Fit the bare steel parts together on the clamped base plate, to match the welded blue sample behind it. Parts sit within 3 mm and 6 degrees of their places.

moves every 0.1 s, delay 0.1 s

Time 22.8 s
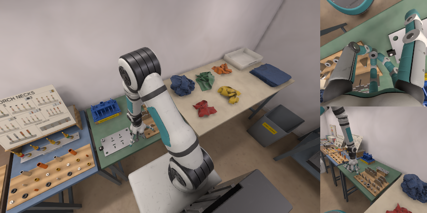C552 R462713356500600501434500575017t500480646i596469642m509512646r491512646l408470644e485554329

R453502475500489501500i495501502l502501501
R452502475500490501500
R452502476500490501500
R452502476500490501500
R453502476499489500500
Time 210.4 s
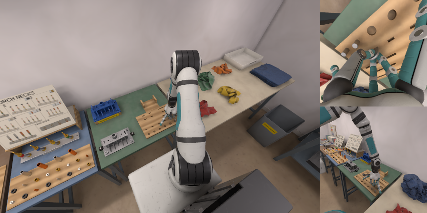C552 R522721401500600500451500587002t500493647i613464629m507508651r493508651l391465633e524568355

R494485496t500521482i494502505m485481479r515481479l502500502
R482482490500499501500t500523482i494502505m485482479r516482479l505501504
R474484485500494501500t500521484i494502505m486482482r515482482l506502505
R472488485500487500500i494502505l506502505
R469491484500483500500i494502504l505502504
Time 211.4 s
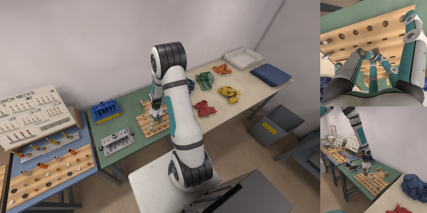C552 R491708386500600500421500561000t500496644i595469642m505506646r494506647l400467640e508556343

R454489476499482500500
R454489475499482500500
R454489475500482501500l504501502
R454489476500482501500l506502503
R454489476499482501500l506502503
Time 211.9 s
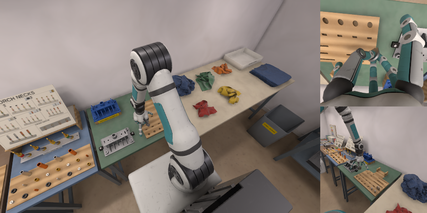C552 R466703372500600501405500531000t500496644i590471645m505506646r494506647l403468641e495551332

R454489476499482501500l505502503
R455489476500482501500l505502502
R455489477500482501500
R454489476500482500500
R454489476500482500500
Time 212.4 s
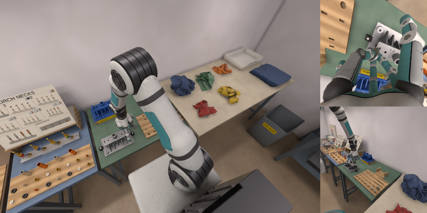C552 R441697360500600500400500498000t500496644i589471645m505506646r494506647l411471645e484550322

R455489476499482501500
R457490477499482501500
R462491480500482501500
R471494485500482501500
R476498487500484500500
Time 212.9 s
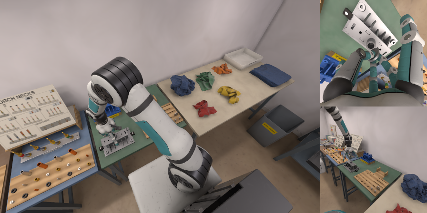C552 R418693348500600500407500464000t500496644i589471645m505506646r494506647l411471645e475552314

R473503486500489500500
R473510486499494501500
R480518488
R489520493
R496515497
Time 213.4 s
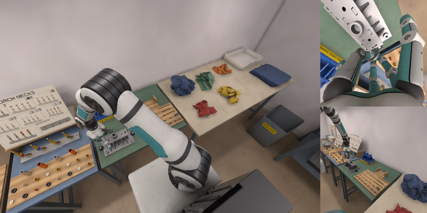C552 R405698341500600500413500451000t500496644i589471645m505506646r494506647l411471645e467559311

R500508499
hold
hold
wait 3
R502498501
hold
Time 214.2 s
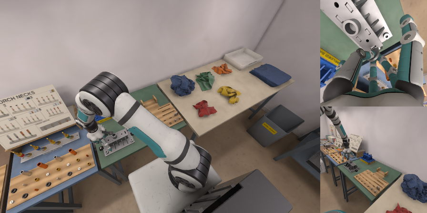C552 R404702341500600500413499451000t500496644i589471645m505506646r494506647l411471645e465562312

hold
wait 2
R502499500501499500500
hold
R501499499500500500500
hold
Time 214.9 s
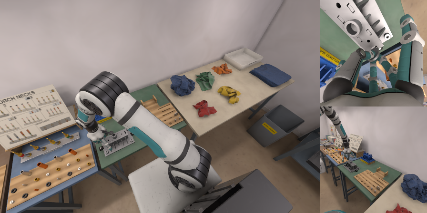C552 R405702341500600500413500451000t500496644i589471645m505506646r494506647l411471645e465562312

hold
R502502499
R502506498500499500500
R501507498
R501507499
R502506499
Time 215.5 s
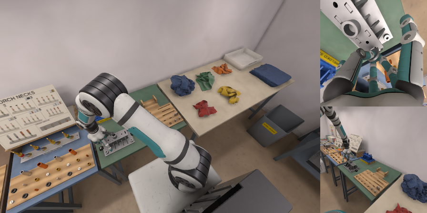C552 R404704341500600500413500450000t500496644i589471645m505506646r494506647l411471645e464563312

R502505499
R501502500
hold
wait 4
Rt500517487i502500499m488484485r513484485l497499499
Rt500505494i511497494m494493492r506494492l490497495
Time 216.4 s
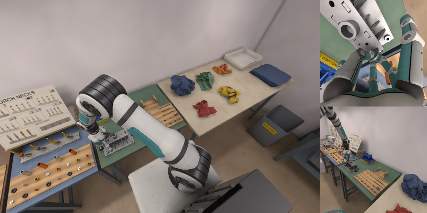C552 R404707341500600500413500450000t500496644i589471645m505506646r495506647l411471645e463565313

Rt500491501i515495491m502504498r498505498l483494490
Rt500486503i519493486m505508500r495509500l484495489
R502499499t500486505i514495488l488496491
Rt500491503i509497492m503506502l491497493
Rt500498501r499502501
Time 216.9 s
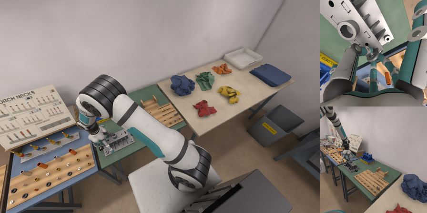C552 R405707341500600500413500450018t500482647i610464631m510513646r490513646l392465633e463565313

Rl497499497
R501495500
R501489500
R502478500
R503466500l498499498
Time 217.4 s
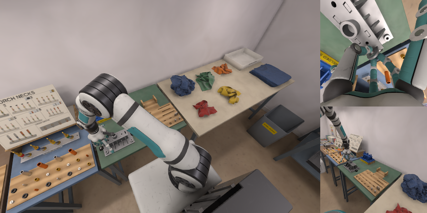C552 R405704341500600500413500450020t500481647i612463629m510515647r490515646l391465633e464564312

R510464504500502500500l498499498
R523474511500505500500
R533487517500509500500l496499496
R537497518500514500500
R540502520500516500500
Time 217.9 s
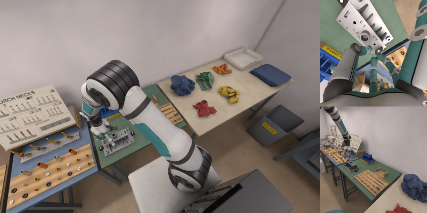C552 R415691346500600500409500459020t500481647i613463629m510515647r490515646l391465633e473553312

R545504522500517500500
R548505524500517500500
R549506524500517499500
R549506524500516499500
R549506523500516500500
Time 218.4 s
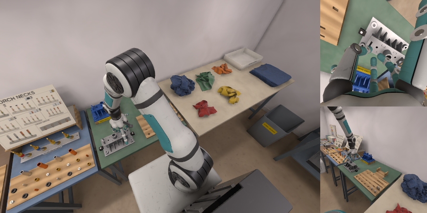C552 R439695359500600500401500490020t500481647i613463629m510515647r490515646l391465633e483549319

R549506524501517500500
R549506524501517499500
R549506524500516499500
R549506524500516500500
R549506524501516500500
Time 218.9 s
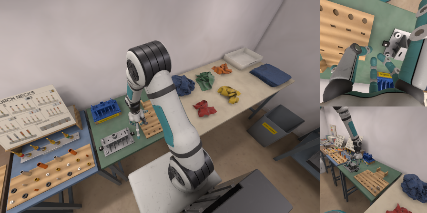C552 R465698372500600499402500521020t500481647i613463629m510515647r490515646l391465633e494548327

R549506524501517499500
R549506524500517499500
R549506524500516500500
R548505524500516500500
R548506524500517499500
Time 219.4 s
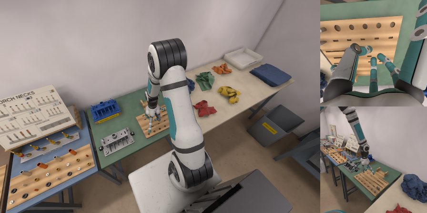C552 R491702385499600500413499550020t500481647i613463629m510515647r490515646l391465633e506551337

R549506524501517499500
R549506524501516499500
R548506523500516499500
R548506524500517499500
R543505521501517500500
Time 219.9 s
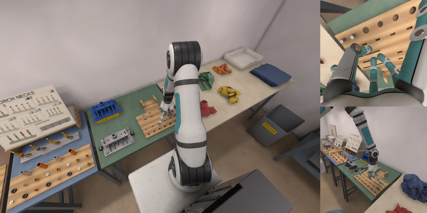C552 R516706398500600499433500574020t500481647i613463629m510515647r490515646l391465633e520555345

R533504516501517500500
R526505512500513499500
R525508512500507499500
R520509510
R511509505
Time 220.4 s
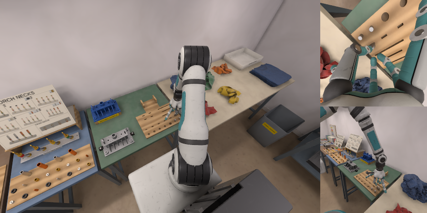C552 R533710407500600500451500587020t500481647i613463629m510515647r490515646l391465633e530561350

R504507501
hold
hold
hold
hold
hold
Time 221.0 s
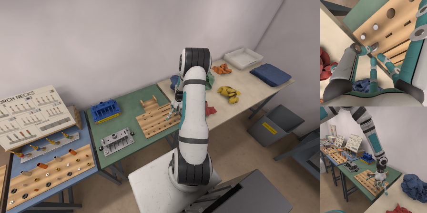C552 R535712408500600500451500587020t500481647i613463629m510515647r490515646l391465633e531564352

R499499498
hold
hold
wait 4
R500504500500501500500
R500509500
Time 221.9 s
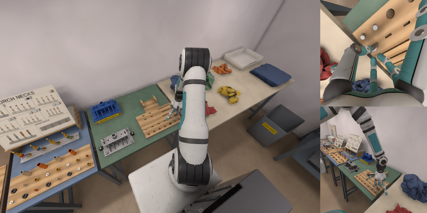C552 R534712408500600500451500587020t500481647i613463629m510515647r490515646l391465633e531564352

R500513500
R500515500
R500515499
R500511499
R500505499
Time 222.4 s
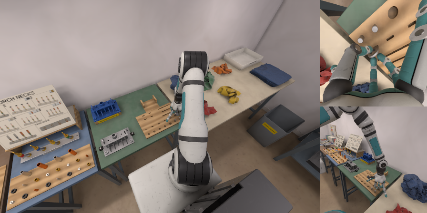C552 R534719408500600499452501588020t500481647i613463629m510515647r490515646l391465633e531569356

hold
hold
Rt500503500m499499500r501499500
Rt500506500m497496500r503496500
hold
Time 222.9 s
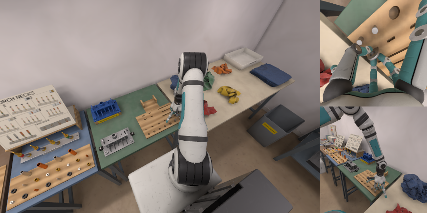C552 R534721408500600500452500588018t500483647i613463629m510514647r490514647l391465633e531570356

Rt500506500m497495500r503496500
Rt500506500m497495500r503496500
Rt500506500m497495500r503496500
Rt500506500m496495500r503495500
Rt500504499m495494501r505494501
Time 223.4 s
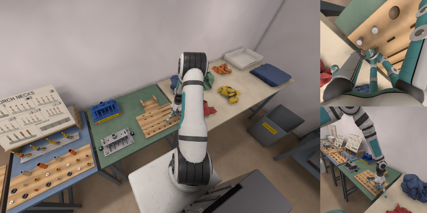C552 R534721408500600500452500588004t500492647i613463629m507508648r493509647l391465633e531570356

Rm496496500
Rt500512492i498501503m492491491r507491492l498499498
Rt500521485i496502504m487484483r513484483l501500500
Rt500526479i494502505m484479478r516480478l503501503
R501498498t500523481i494502505m484480481r515480481l505502504
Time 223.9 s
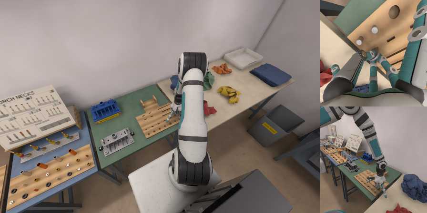C552 R534721408500600500452500587000t500497645i610464632m505507648r494507648l394465635e531570356

R501493499i494502505l504501503
R498488499500501500500i494502505m485480482r515480482l504501503
R488485494501503500500t500522483i494502504l504501503
R478486488501505500500i494502504
R474489486500511500500i493502504l501501501
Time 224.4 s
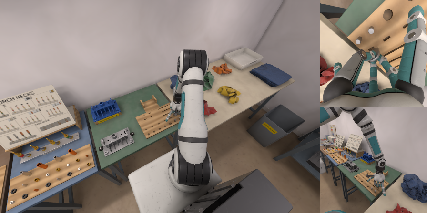C552 R531716406500600501454500589000t500497645i601467639m505507647r495507647l399467640e530567354

R473492486499516500500i493502504
R469493484500518500500i493502504
R464493481500518500500i494502503
R461492480500518501500
R460492480500518501500i497501501
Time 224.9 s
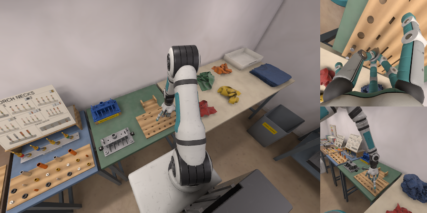C552 R514712398501600500483500598000t500497645i591470644m505507647r495507647l400468640e521561350

R461492480500518500500
R461492479500518500500
R461492480500518501500
R461492480500519501500
R461492480500519501500
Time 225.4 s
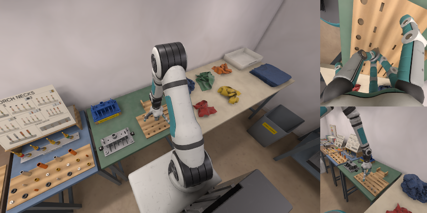C552 R492709387501600500517499599000t500497645i589471645m505507647r495507647l400468640e508556343

R461492479500518501500
R462492480499518501500
R462491481499518500500
R461492481500518500500
R461492480500518501500
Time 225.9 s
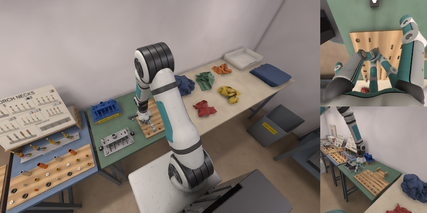C552 R471704377501600500549499587000t500497645i589471645m505507647r495507647l400468640e497553335

R462492480500519501500
R462492480500519501500
R462492480500518501500
R464492482500518501500
R473494486500518500500
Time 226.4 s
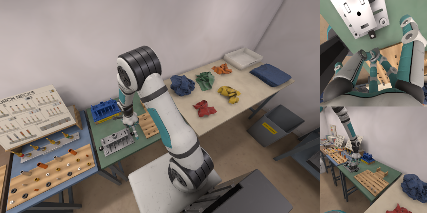C552 R450701366500600501576499565000t500497645i589471645m505507647r495507647l400468640e487552327

R482497489499516500500
R482499491500510501500
R481501491500505501500
R487504492
R494506496
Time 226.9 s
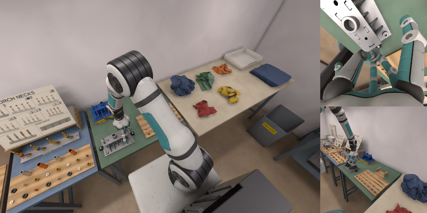C552 R438700361500600500587500548000t500497645i589471645m505507647r495507647l400468640e481553323

R499504499
hold
R502499499
hold
hold
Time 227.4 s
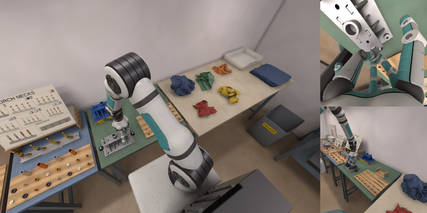C552 R437702360500600500587500549000t500497645i589471645m505507647r495507647l400468640e480554323

hold
R502499500
hold
R502499500
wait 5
R501500500500499500500
R501501499501499499500
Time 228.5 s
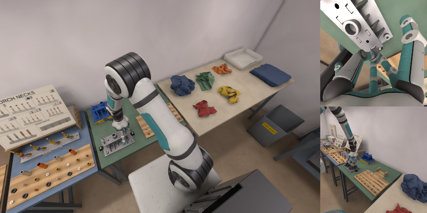C552 R437702360500600500587500549000t500497645i589471645m505507647r495507647l400468640e480554323

R501503499501499498500
R501504499
R501505500
R501505500
R501505500
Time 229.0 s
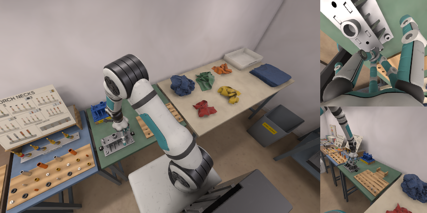C552 R437705360502600501587498550000t500497645i589471645m505507647r495507647l400468640e478556323

R501504499500499500500
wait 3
R501500500
hold
hold
Rt500519485i502499499m487482484r513483484l499499499
Rt500506494i510497495m494492492r506492492l496498497
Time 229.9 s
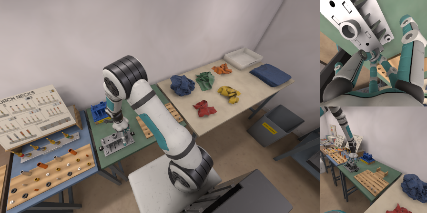C552 R437706360502600501586498551000t500497645i589471645m505507647r494507647l400468640e477557324

Rt500490500i518494490m503504498r498503498l493497494
Rt500486502i517495489m505507500r495507500l492498494
Rt500486503i512496491l494498495
Ri508497493m503505501
Rt500497501l496499497
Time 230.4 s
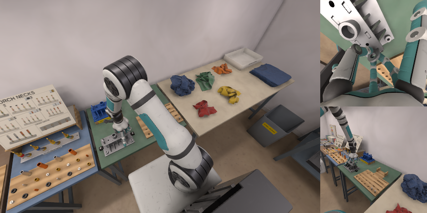C552 R437707360502600501586498551017t500483646i609465633m510513646r490513646l394466636e477558324

Ri503499497l496499497
R502496499
R502490499l496499496
R502479500
R502467501
